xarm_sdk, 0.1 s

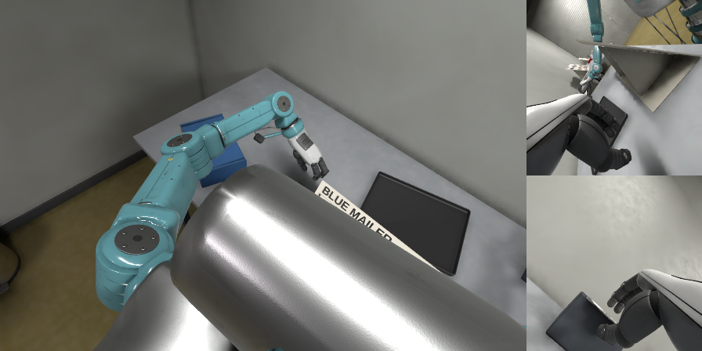R 661 -460 859, 80 -16 -57, 56 -11 82, 31, tips 15 24 124, 21 69 125, 4 69 125. L 578 213 917, 19 -15 -97, 20 97 -11, 30, tips 15 -24 124, 21 -69 126, 4 -70 125. Base. Camera 27 4 1622, 51 35 -79, 58 -82 1
right.set_servo_cartesian([660.6, -460.1, 858.5, 124.9, 0.2, 78.9])
right.set_gripper_position(271)
right.move_thumb(15.4, 23.8, 124.4)
right.move_index(20.9, 69.4, 125.5)
right.move_middle(4.0, 69.5, 125.1)
left.set_servo_cartesian([578.4, 213.4, 917.4, -173.7, 12.2, 169.5])
left.set_gripper_position(269)
left.move_thumb(15.1, -23.9, 124.4)
left.move_index(20.8, -68.8, 125.6)
left.move_middle(4.4, -69.7, 125.4)
base.move(0.0, 0.0, 0.0)

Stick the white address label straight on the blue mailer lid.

right.set_servo_cartesian([660.6, -460.3, 858.6, 124.8, 0.2, 78.9])
right.set_gripper_position(186)
right.move_thumb(15.4, 29.0, 124.4)
right.move_index(20.9, 64.2, 125.5)
right.move_middle(4.0, 64.5, 125.1)
left.set_servo_cartesian([578.5, 213.4, 917.2, -173.7, 12.2, 169.5])
left.set_gripper_position(268)
left.move_thumb(15.2, -23.9, 124.5)
left.move_middle(4.4, -69.9, 125.5)
base.move(0.1, 0.1, 0.0)
